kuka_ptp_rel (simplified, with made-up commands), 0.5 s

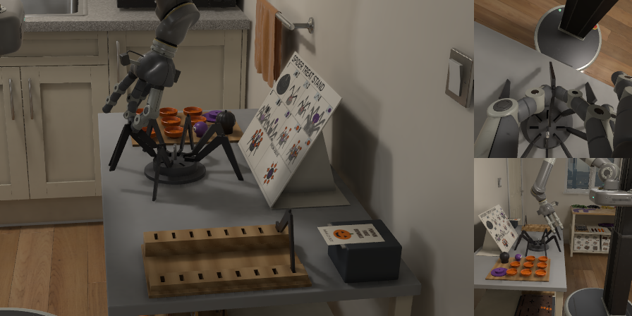R joints 29 52 33 117 154 -59 120, 413 -25 153, -38 -9 -92, -35 94 5, 0, tips 0 -12 175, 30 97 176, 0 10 177, -30 95 176. Torso joints 920. Base. Camera 263 -1825 781, 20 91 -37, 98 -21 3

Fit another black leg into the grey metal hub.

PTP_REL {A1 -0.36, A2 0.30, A3 -0.16, A4 -0.12, A5 -0.16, A6 0.22, A7 0.22}
SET_index({index_x 0.0, index_y 13.3, index_z -7.7})
SET_middle({middle_x 0.0, middle_y -1.1, middle_z -0.7})
SET_ring({ring_x 0.0, ring_y 12.9, ring_z -6.0})
